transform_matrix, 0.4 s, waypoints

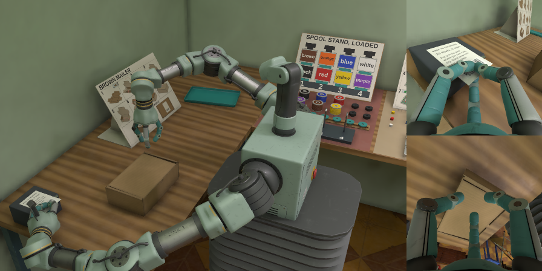R 553 -75 949, 0 0 -100, -100 3 0, 39, tips 0 -28 147, 24 14 147, -24 14 146. L 708 313 879, 60 -79 -15, -54 -53 65, 0, tips 0 7 146, 7 -3 146, -7 -5 146. Base. Camera -210 1035 1817, 36 -76 -54, -91 -43 -1
right matrix: -0.028 -1.000 -0.001 0.553 -1.000 0.028 -0.005 -0.075 0.005 0.001 -1.000 0.949; gripper: 0.039; thumb: 0.000 -0.028 0.147; index: 0.024 0.014 0.147; middle: -0.024 0.014 0.146
left matrix: 0.592 -0.538 0.600 0.708 0.313 -0.533 -0.786 0.313 0.743 0.653 -0.147 0.879; gripper: 0.000; thumb: 0.000 0.007 0.146; index: 0.007 -0.003 0.146; middle: -0.007 -0.005 0.146
base: 0.000 0.000 0.000

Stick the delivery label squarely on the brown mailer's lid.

right gripper: 0.040; middle: -0.024 0.014 0.147
left matrix: 0.612 -0.520 0.596 0.710 0.307 -0.538 -0.785 0.314 0.729 0.663 -0.169 0.898; thumb: 0.000 0.000 0.143; index: -0.005 0.003 0.140; middle: 0.003 0.002 0.140
